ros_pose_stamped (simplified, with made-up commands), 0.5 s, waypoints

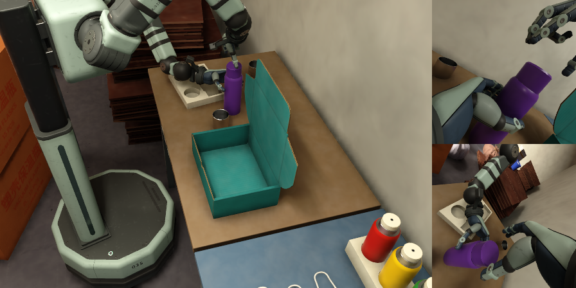R 476 -156 964, 16 -3 -99, 25 97 1, 79, tips 12 -7 104, 20 85 105, 6 85 105, -8 34 55. L 483 -153 847, 6 -100 -4, -100 -5 -2, 62, tips 13 -2 104, 18 -76 106, 4 -76 105, -11 -77 102. Base. Camera -126 -1094 1673, 36 61 -71, 87 -50 1
right_pose: {position: {x: 0.4760, y: -0.1564, z: 0.9639}, orientation: {x: 0.128, y: 0.988, z: -0.004, w: 0.081}}
right_gripper: {position: 0.0792}
right_thumb: {thumb_x: 0.0124, thumb_y: -0.0067, thumb_z: 0.1042}
right_index: {index_x: 0.0197, index_y: 0.0855, index_z: 0.1055}
right_middle: {middle_x: 0.0057, middle_y: 0.0848, middle_z: 0.1054}
right_ring: {ring_x: -0.0082, ring_y: 0.0340, ring_z: 0.0551}
left_pose: {position: {x: 0.4833, y: -0.1530, z: 0.8467}, orientation: {x: 0.518, y: -0.501, z: 0.509, w: 0.471}}
left_gripper: {position: 0.0618}
left_thumb: {thumb_x: 0.0126, thumb_y: -0.0016, thumb_z: 0.1043}
left_index: {index_x: 0.0178, index_y: -0.0763, index_z: 0.1056}
left_middle: {middle_x: 0.0035, middle_y: -0.0757, middle_z: 0.1051}
left_ring: {ring_x: -0.0106, ring_y: -0.0774, ring_z: 0.1019}
base: {forward: 0.0000, left: 0.0000, turn_left: 0.000}

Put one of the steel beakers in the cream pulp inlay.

right_pose: {position: {x: 0.3954, y: -0.1937, z: 0.9105}, orientation: {x: 0.127, y: 0.982, z: -0.016, w: 0.136}}
right_thumb: {thumb_x: 0.0125, thumb_y: -0.0062, thumb_z: 0.1043}
right_index: {index_x: 0.0196, index_y: 0.0848, index_z: 0.1055}
right_middle: {middle_x: 0.0057, middle_y: 0.0846, middle_z: 0.1054}
right_ring: {ring_x: -0.0082, ring_y: 0.0339, ring_z: 0.0546}
left_pose: {position: {x: 0.4830, y: -0.1533, z: 0.8475}, orientation: {x: 0.518, y: -0.502, z: 0.509, w: 0.471}}
left_gripper: {position: 0.0405}
left_thumb: {thumb_x: 0.0154, thumb_y: -0.0430, thumb_z: 0.0958}
left_index: {index_x: 0.0168, index_y: -0.0528, index_z: 0.1036}
left_middle: {middle_x: 0.0035, middle_y: -0.0628, middle_z: 0.1037}
left_ring: {ring_x: -0.0106, ring_y: -0.0674, ring_z: 0.1019}
